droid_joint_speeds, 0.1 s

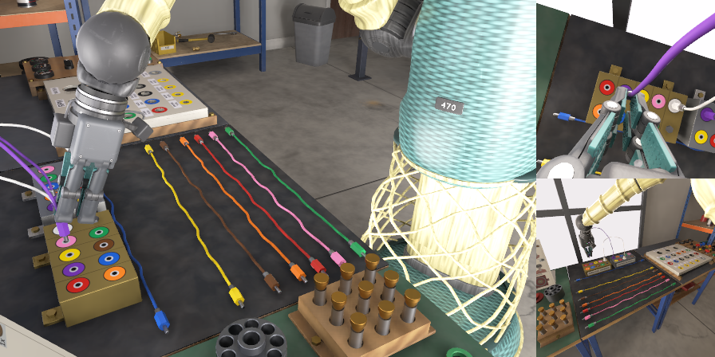R joints 135 14 19 84 -49 -43 56, 938 -238 156, 35 -15 -93, -38 -93 0, 8. Torso joints 475. Base. Camera 1183 324 531, -66 -56 -51, -65 76 0

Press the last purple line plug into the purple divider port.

[-0.11, -0.03, -0.05, 0.02, -0.08, 0.12, 0.06, 1.00, -0.004, 0.000, 0.000, 0.00]
